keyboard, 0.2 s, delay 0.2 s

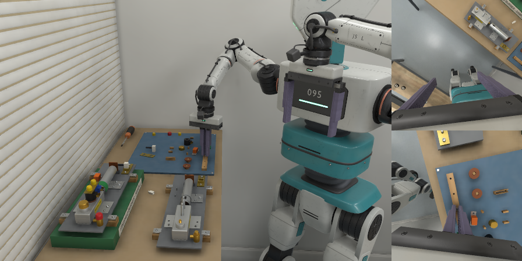R 39 636 1342, 0 100 0, -91 0 41, 8. L 303 340 891, 0 100 0, -65 0 76, 128. Base. Camera 664, 0 37 93, 100 0 0

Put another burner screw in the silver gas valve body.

R> a2 r30 s24 q9 x8
